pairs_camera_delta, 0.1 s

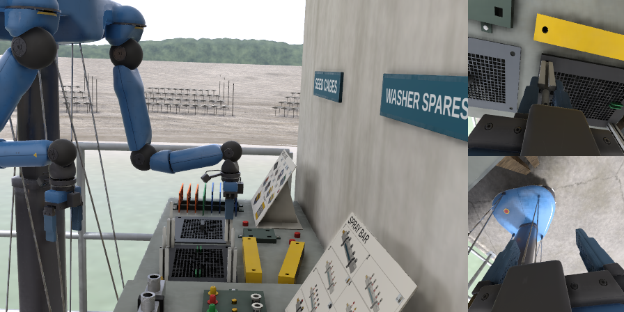R -474 210 1398, -4 98 17, -37 15 -92, 94. L -17 204 1750, -4 98 17, 4 17 -98, 25. Base. Camera 1459, 4 -98 -17

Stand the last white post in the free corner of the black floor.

R: position x=+0 y=+0 z=+0 | L: position x=-1 y=+4 z=-4 rotation rx=+0.0 ry=+0.0 rz=-0.1 grip=-11 | base forward=+0 left=+0 turn_left=+0.0
